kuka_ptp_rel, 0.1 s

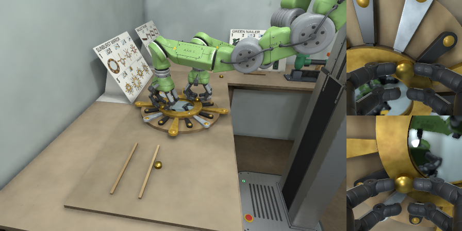R joints -27 11 11 88 118 146 150, 463 -25 856, 0 -7 -100, 100 -5 0, 20, tips 19 -18 132, 18 18 131, -18 12 129, -18 -12 129. L joints -12 25 26 44 43 -117 -151, 599 75 855, -2 -6 -100, 92 -39 0, 19, tips 19 18 131, 18 -17 131, -18 -12 129, -18 11 129. Torso joints 761. Base. Camera 420 865 1304, 15 -84 -52, -98 -17 0

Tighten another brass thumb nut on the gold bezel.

R: GRIP(4.6)
R: SET_thumb({thumb_x -0.1, thumb_y 1.3, thumb_z -1.1})
R: SET_middle({middle_x 0.0, middle_y -1.1, middle_z -1.0})
L: PTP_REL {A1 0.11, A2 0.00, A3 -0.02, A4 0.00, A5 0.00, A6 0.01, A7 -0.12}
L: GRIP(4.0)
L: SET_index({index_x 0.0, index_y 0.9, index_z -0.5})
